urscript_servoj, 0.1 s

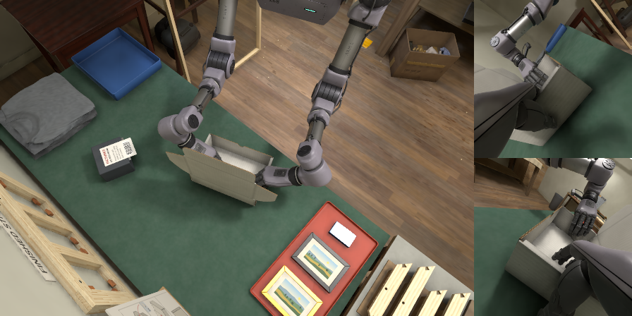R joints 30 -4 75 34 -99 -79, 547 -134 17, 2 0 -100, 3 100 0, 96, tips 15 -12 123, 26 106 124, 5 107 125, -16 106 122, -40 102 103. L joints 25 -3 82 45 -90 -91, 567 105 29, 29 -18 -94, 8 98 -17, 4, tips 11 -50 123, 23 -70 124, 5 -69 125, -13 -71 122, -33 -72 109. Torso joints 478. Base. Camera 965 110 1047, -41 -13 -90, -35 94 3
servoj([0.5237, -0.0757, 1.3067, 0.5882, -1.7340, -1.3802]) # right
rq_move(0) # right
set_thumb([0.015, -0.012, 0.123]) # right
set_index([0.026, 0.106, 0.124]) # right
set_middle([0.005, 0.107, 0.125]) # right
set_ring([-0.016, 0.106, 0.122]) # right
set_little([-0.040, 0.102, 0.103]) # right
servoj([0.4402, -0.0522, 1.4243, 0.7782, -1.5755, -1.5929]) # left
rq_move(244) # left
set_thumb([0.011, -0.050, 0.123]) # left
set_index([0.023, -0.070, 0.124]) # left
set_middle([0.005, -0.069, 0.125]) # left
set_ring([-0.013, -0.071, 0.122]) # left
set_little([-0.033, -0.072, 0.109]) # left
set_torso([0.478])
set_base([0.000, 0.000, 0.0000])

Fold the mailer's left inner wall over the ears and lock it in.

servoj([0.5176, -0.0950, 1.2820, 0.5149, -1.7244, -1.3864]) # right
rq_move(18) # right
set_thumb([0.015, -0.013, 0.123]) # right
set_index([0.026, 0.107, 0.125]) # right
set_middle([0.005, 0.093, 0.128]) # right
set_little([-0.040, 0.102, 0.104]) # right
servoj([0.3998, -0.0320, 1.4796, 0.8398, -1.5372, -1.6319]) # left
rq_move(255) # left
set_thumb([0.021, -0.086, 0.102]) # left
set_index([0.023, -0.062, 0.122]) # left
set_middle([0.005, -0.061, 0.121]) # left
set_ring([-0.013, -0.069, 0.121]) # left
set_little([-0.033, -0.070, 0.109]) # left
set_base([0.000, 0.000, 0.0003])
